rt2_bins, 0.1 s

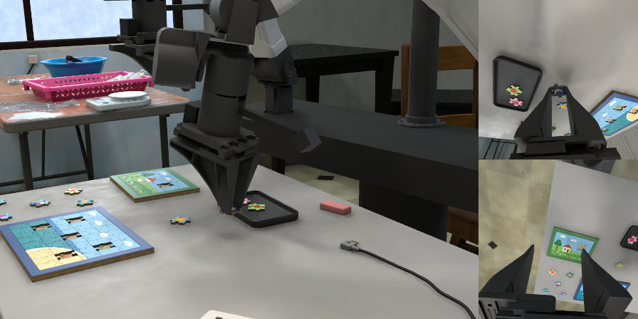R 376 -203 965, 1 -3 -100, 1 100 -3, 75. L 480 111 842, 8 -25 -97, 94 33 -1, 23. Camera 944 771 1108, -57 -79 -25, -81 59 -3

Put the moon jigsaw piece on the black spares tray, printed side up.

0 128 128 128 128 128 128 0 109 129 126 129 129 129 211
